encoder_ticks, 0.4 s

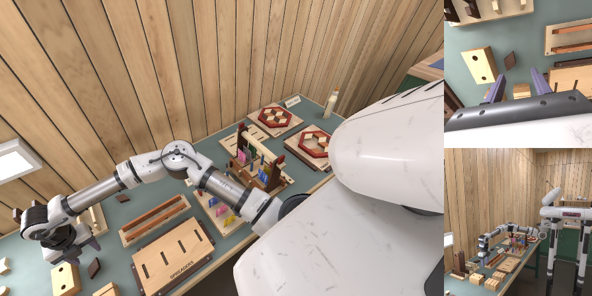R joints -15 102 -101 74 -74 84 82, 628 477 112, -1 -1 -100, 7 -100 1, 54. Torso joints 670. Base. Camera 185 235 809, 58 -38 -72, -57 -82 -4
1881,3209,901,2885,1200,3001,2980,54,670,0,0,2048

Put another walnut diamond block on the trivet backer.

1831,3157,860,2827,1161,2955,3006,54,670,0,0,2048
